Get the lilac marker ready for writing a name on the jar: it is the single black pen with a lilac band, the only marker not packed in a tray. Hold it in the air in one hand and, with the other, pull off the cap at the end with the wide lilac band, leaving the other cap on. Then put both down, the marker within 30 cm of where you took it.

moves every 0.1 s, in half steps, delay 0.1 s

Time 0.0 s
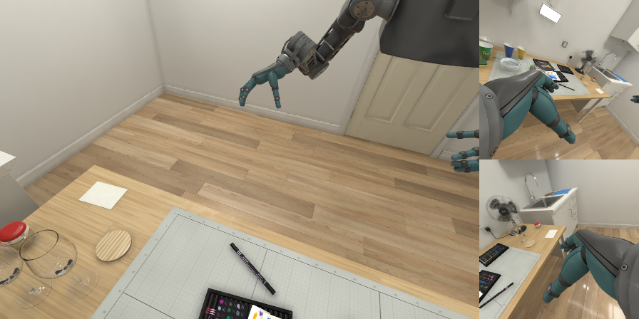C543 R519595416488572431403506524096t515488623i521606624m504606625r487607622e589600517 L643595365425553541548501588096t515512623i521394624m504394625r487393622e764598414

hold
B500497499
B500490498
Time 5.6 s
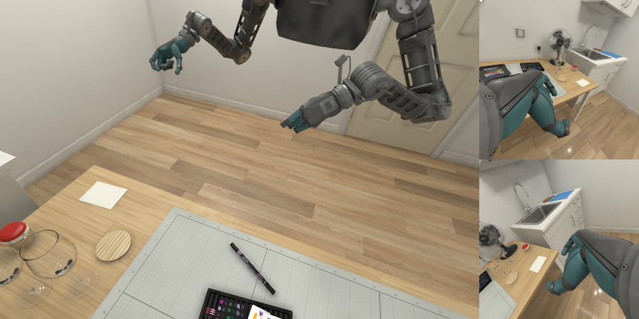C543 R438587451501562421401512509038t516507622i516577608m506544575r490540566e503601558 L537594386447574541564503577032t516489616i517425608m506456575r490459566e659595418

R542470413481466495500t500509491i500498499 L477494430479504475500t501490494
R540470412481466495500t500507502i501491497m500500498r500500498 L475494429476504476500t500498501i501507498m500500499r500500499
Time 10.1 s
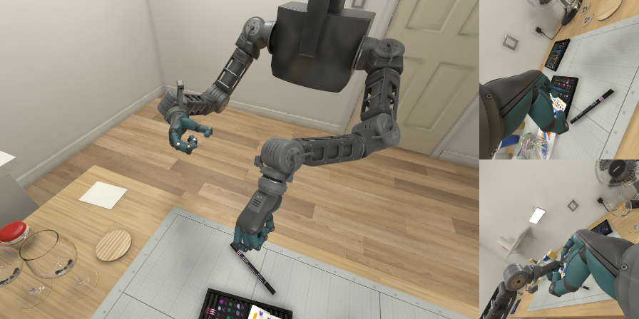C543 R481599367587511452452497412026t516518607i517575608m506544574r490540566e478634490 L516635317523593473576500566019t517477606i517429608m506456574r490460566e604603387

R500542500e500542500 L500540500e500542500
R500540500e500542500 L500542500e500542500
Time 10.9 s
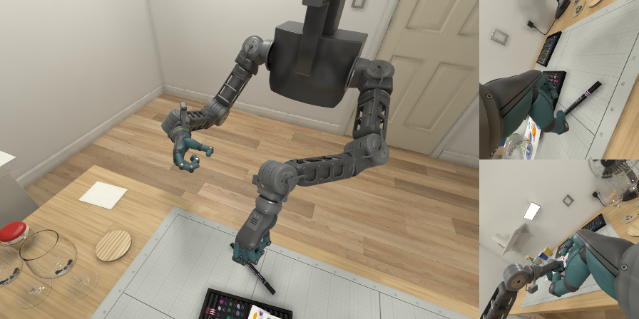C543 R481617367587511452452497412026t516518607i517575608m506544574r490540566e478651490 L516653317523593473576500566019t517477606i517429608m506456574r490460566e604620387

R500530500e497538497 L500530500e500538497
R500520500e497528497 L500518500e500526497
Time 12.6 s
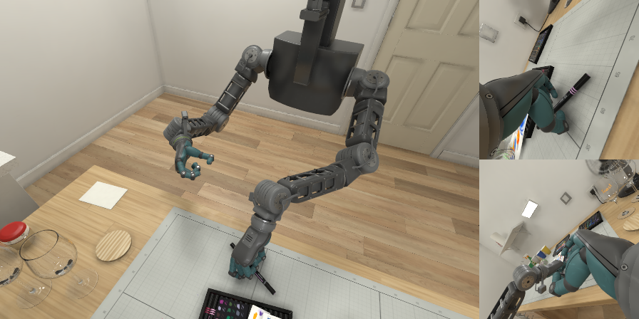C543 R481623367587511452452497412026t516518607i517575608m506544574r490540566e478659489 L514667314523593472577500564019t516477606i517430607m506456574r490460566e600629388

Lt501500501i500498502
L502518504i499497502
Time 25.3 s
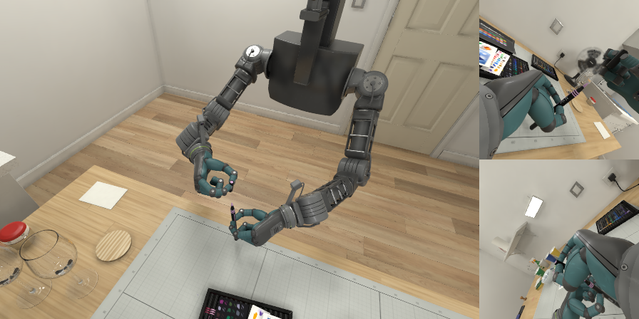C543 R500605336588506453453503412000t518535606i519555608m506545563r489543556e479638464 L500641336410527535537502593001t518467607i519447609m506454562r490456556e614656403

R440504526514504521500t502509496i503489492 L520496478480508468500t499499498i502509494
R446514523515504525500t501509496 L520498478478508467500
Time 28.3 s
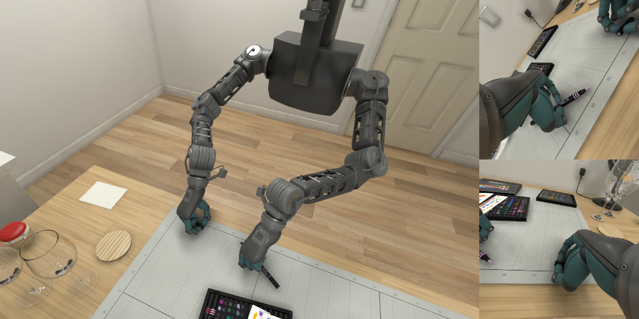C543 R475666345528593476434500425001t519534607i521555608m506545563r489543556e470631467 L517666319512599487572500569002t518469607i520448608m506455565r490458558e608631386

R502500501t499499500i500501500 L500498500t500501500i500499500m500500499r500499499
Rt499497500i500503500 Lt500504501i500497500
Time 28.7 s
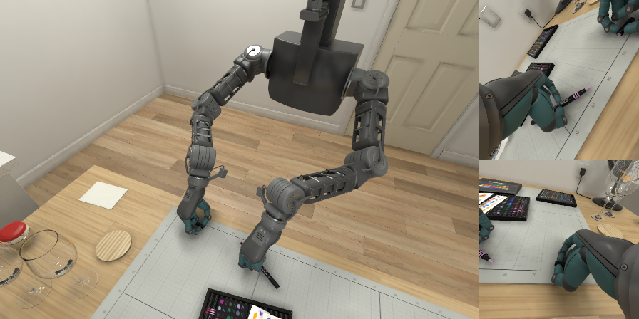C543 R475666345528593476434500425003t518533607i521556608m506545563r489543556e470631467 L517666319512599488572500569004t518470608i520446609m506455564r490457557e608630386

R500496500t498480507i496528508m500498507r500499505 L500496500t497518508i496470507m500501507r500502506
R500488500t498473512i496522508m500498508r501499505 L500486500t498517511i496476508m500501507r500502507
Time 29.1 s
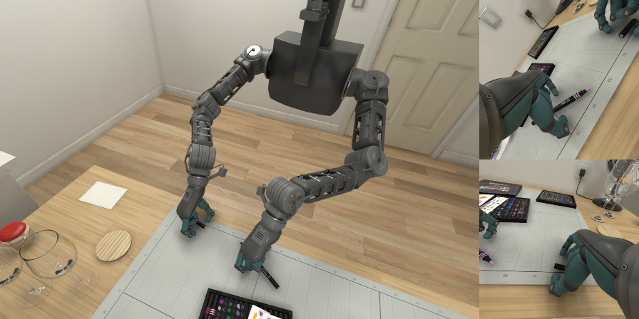C543 R475664345528593475434500425033t517513613i518580614m506543569r489542560e470630467 L517665319512599487572500569035t515488614i517419615m506456570r490459563e608630386

R502460507499500502500t498491502i498501501m500501503r500499504 L505454504t499500499i499499500e505480491
R500442513492500501500t500506497 L509444508495500506500t501501500m500500501r500500501e527486489
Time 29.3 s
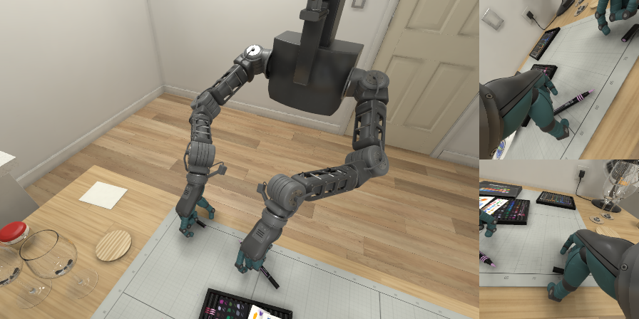C543 R475662346529593476434501425049t514500619i516584616m506543572r490541564e470630467 L517662319512599487572500569039t515490615i516416616m506456573r490460565e608629385

R500434523486500501500t502510497 L517440514489500514500t501500500
R504438549477500502500t501510497 L531446528482498522500i500501500
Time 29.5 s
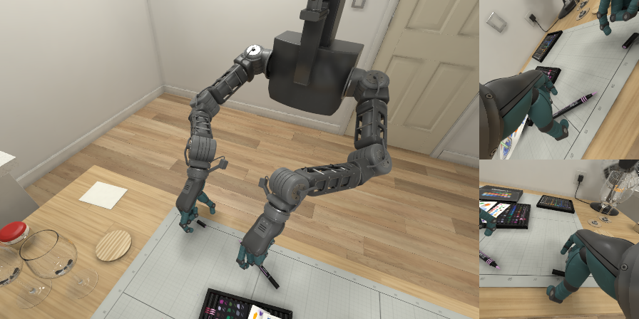C543 R475656346528592474434498425050t514499619i515585617m506544574r490541565e468628468 L518656320510599486572502569040t514491616i515415616m506456574r490460565e610627384

R508446576470500502500t501505498e444524588 L545452539477498525500
R509456594468500502500t500502499e442526607 L555462550475500528500
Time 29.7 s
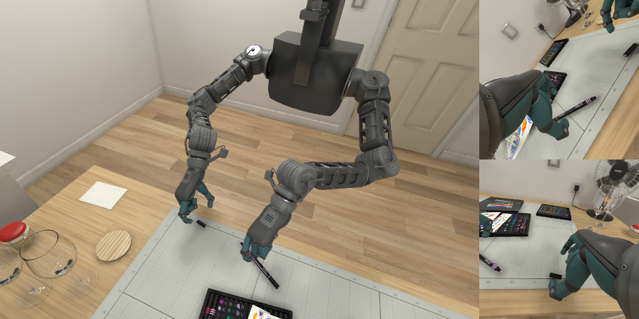C543 R475649350527590467434492425042t515507616i515585617m506544574r490541566e464630473 L520650321503598480572512569040t515491616i515415616m506456574r490460566e617629384

R508464599468500502500 L558470552475500528500
R509468597466500501500 L558474552476500530500
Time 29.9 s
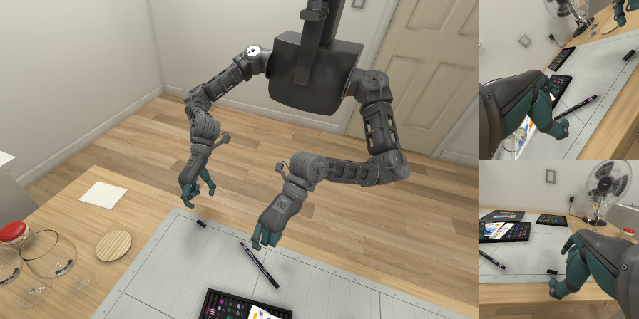C543 R476644359526586456434483427040t515509616i515585617m506544574r490541566e458632484 L526645326493596471569525567040t515491616i515416616m506456574r490460566e628633384

R510472593466500501500 L558476552476500530500
R508478579473500501500 L560478553475500528500
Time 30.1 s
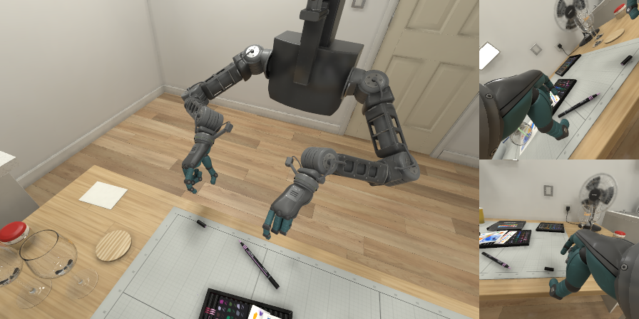C543 R477640369525580446434473430040t515509615i515585617m506544574r490541566e454635496 L531643331484591463566538565040t515491616i515416616m506456574r490460566e639637387

R506484556480500502500 L557478551476500527500
R503490528 L546480542480502522500
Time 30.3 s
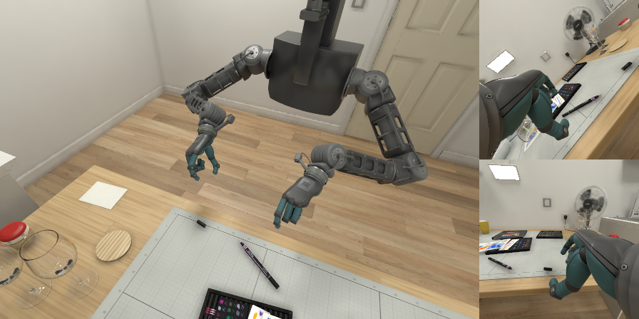C543 R478638377524575438435465433040t515509615i515585617m506544574r490541566e452638506 L537640336474585455561551561040t515491616i515416616m506456574r490460566e650640391

L531486528486502517500
L517492514492500509500
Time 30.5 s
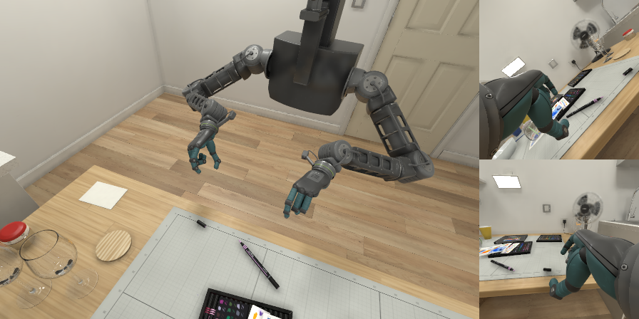C543 R478636381524572434435462435040t515509615i515585617m506544574r490541566e451638511 L542638341467579449557560556040t515491616i515416616m506456574r490460566e658641395

hold
hold
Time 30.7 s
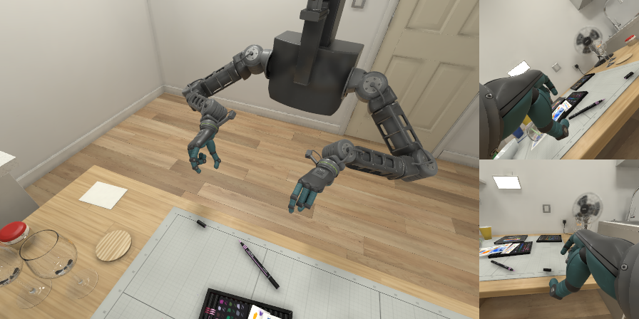C543 R478636381524572435435462435040t515509615i515585617m506544574r490541566e451638511 L544637342464576446554564554040t515491616i515416616m506456574r490460566e662642398

hold
R500500500
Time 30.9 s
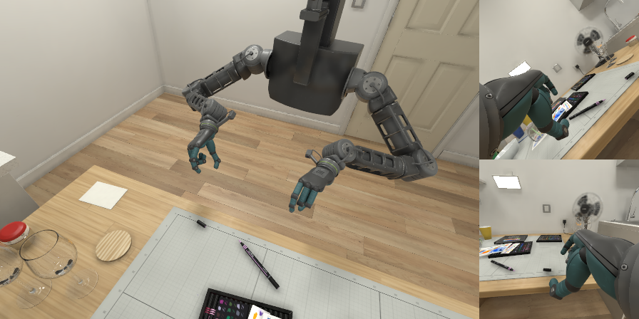C543 R478636381524572435435462434040t515509615i515585617m506544574r490541566e451638511 L544636343464576446554564554040t515491616i515416616m506456574r490460566e662642398

hold
hold
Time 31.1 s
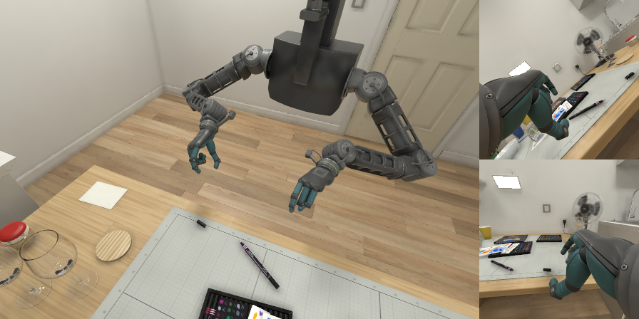C543 R478636381524572435435462434040t515509615i515585617m506544574r490541566e451638511 L544637342464576446554564554040t515491616i515416616m506456574r490460566e662642398

hold
hold
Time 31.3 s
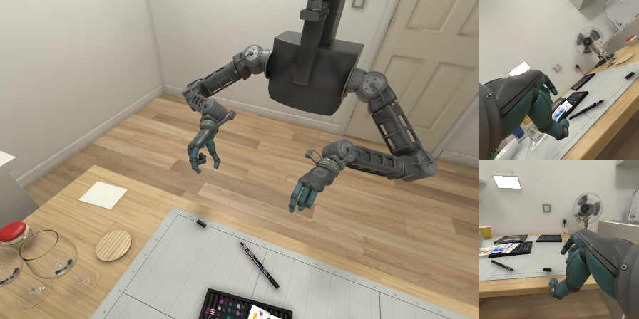C543 R478636381524572435435462434040t515509615i515585617m506544574r490541566e451638511 L544637342464576446554564554040t515491616i515416616m506456574r490460566e662642398

hold
hold
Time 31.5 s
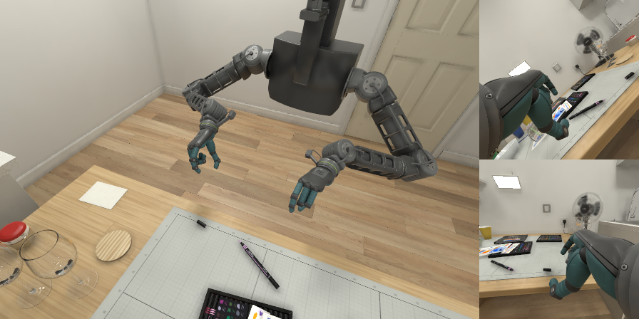C543 R478636381524572435435462434040t515509615i515585617m506544574r490541566e451638511 L544637342464576446554564554040t515491616i515416616m506456574r490460566e662642398

hold
hold
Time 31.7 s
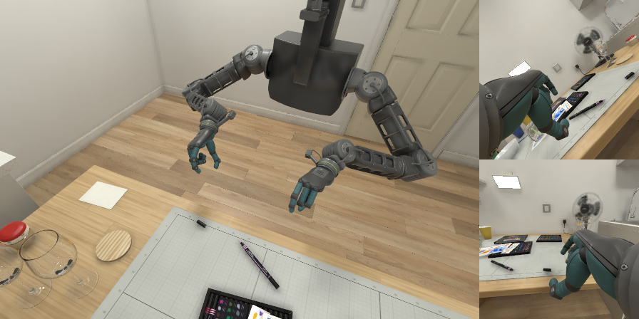C543 R478636381524572435435462434040t515509615i515585617m506544574r490541566e451638511 L544637342464576446554564554040t515491616i515416616m506456574r490460566e662642398

done
